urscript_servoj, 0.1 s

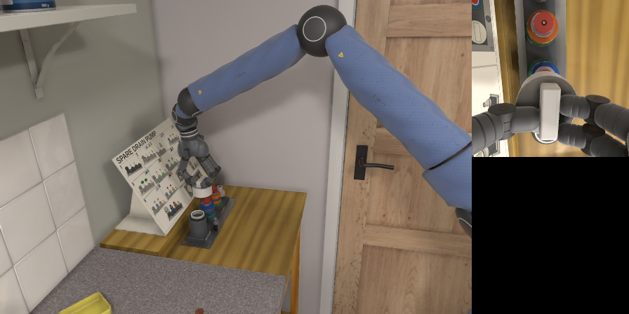R joints -34 146 -22 78 -32 59 -36, 679 -826 175, -13 3 -99, -87 48 13, 13, tips 0 -20 158, 15 16 160, -15 16 160. Torso joints 590. Base. Camera 701 365 795, -11 -91 -40, -99 14 -4
servoj([-0.6010, 2.5553, -0.3896, 1.3617, -0.5543, 1.0384, -0.6225])
rq_move(233)
set_thumb([0.000, -0.020, 0.158])
set_index([0.015, 0.016, 0.160])
set_middle([-0.015, 0.016, 0.160])
set_torso([0.590])
set_base([0.000, 0.000, 0.0000])

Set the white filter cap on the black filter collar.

servoj([-0.6019, 2.5674, -0.3062, 1.4189, -0.6196, 0.9701, -0.8323])
rq_move(254)
set_thumb([0.000, -0.015, 0.155])
set_index([0.015, 0.010, 0.158])
set_middle([-0.015, 0.011, 0.158])
set_base([0.000, 0.000, 0.0001])
